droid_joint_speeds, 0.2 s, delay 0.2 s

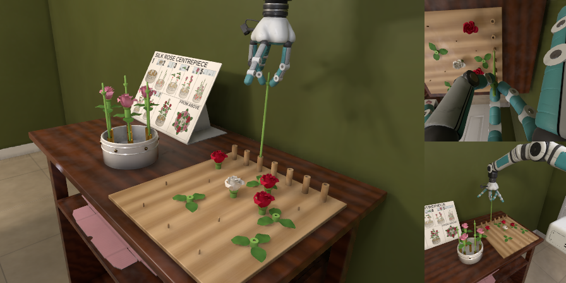R joints -2 65 50 0 65 59, 782 30 269, 0 -1 -100, 55 -84 1, 10, tips 0 -14 147, 112 -37 130, 7 9 148, -8 10 147, -113 -37 129. Torso joints 839. Base. Camera 135 -471 418, 63 69 -37, 75 -66 3

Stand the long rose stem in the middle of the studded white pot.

[0.00, -0.05, 0.02, 0.00, 0.03, 0.00, 1.00, 0.000, 0.000, 0.000, -0.013, 0.003, 0.011, -0.001, 0.002, 0.005, 0.000, 0.000, 0.000, 0.017, 0.006, 0.014, 0.001, 0.000, 0.000, 0.00]
